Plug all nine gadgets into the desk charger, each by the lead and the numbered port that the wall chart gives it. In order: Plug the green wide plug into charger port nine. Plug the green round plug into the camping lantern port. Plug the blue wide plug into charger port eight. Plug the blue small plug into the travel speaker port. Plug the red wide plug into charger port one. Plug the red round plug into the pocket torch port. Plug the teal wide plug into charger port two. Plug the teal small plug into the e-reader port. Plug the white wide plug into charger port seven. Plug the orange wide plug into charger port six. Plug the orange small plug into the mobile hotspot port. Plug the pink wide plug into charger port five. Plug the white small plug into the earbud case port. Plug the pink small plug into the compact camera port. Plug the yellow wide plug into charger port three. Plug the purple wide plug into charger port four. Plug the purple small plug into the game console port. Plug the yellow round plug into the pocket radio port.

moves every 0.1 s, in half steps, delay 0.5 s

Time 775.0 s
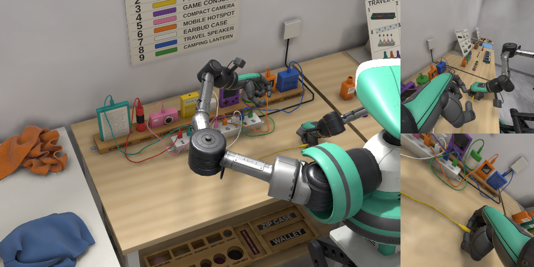C541 R594827600499600499471500596001t517534606i518558607m506544574r490540566l479539560e683761600 L556768594564567462449500414012t517472606i518434608m506457575r490460567l479461560e505741508

R499442499493500501500i500492496m500500497r500500497l500500498 L510492499e500508503
R496438501486502508500m500500497r500501497l500500498 L516484499e500510503
R492442500474502513500 L523478498
R489450500464502520500m500500497r500501498l500501498 L528474498
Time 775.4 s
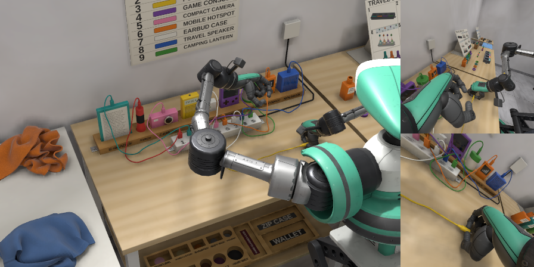C541 R594825600499600499471501596000t518535605i520556607m507544570r490540562l479539556e683760600 L556768594564567462449500414012t517472606i518434608m506457575r490460567l479461560e505741508

R486458499457502524500 L533474500
R486466499451502527500e540502490 L530480500
R484468501449502528500m500501499r500501499l500501499e534504490 L525490501
R483470499448502529500 L518504502
